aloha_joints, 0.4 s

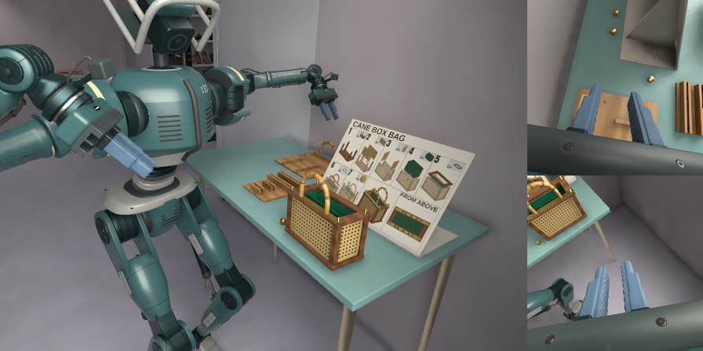R joints 5 79 35 132 -70 82 0, 352 -276 1118, 50 50 -71, 71 -70 1, 17. L joints 92 127 -84 78 -52 82 -71, 188 677 1007, 63 -25 -74, -36 -93 1, 32. Torso joints 353. Base. Camera 809 -547 1321, -57 72 -40, 78 63 2
[1.598, 2.218, -1.468, 1.356, -0.914, 1.439, -1.233, 0.29, 0.087, 1.378, 0.610, 2.302, -1.224, 1.432, -0.004, 0.15, 0.353, 0.000, 0.000, 0.000]

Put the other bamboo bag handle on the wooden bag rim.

[1.731, 2.105, -1.701, 1.000, -0.902, 1.471, -1.506, 0.30, 0.086, 1.374, 0.610, 2.304, -1.227, 1.433, -0.005, 0.15, 0.354, 0.000, 0.000, 0.000]
